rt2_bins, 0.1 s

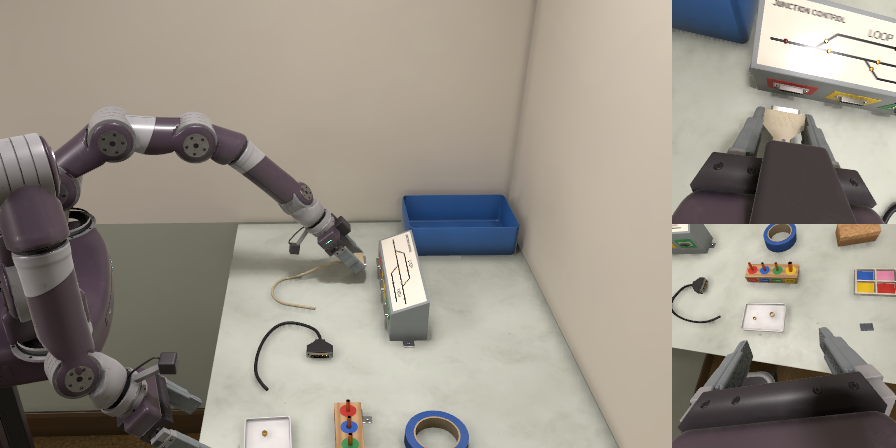R 271 -400 152, 67 5 -74, 5 -100 -2, 94. L 702 143 48, 63 -15 -77, -23 -97 0, 54. Base. Camera 269 -1198 958, 24 83 -50, 96 -27 0

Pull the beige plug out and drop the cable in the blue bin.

0 129 128 128 128 128 128 0 123 135 133 130 130 126 136 128 128 128
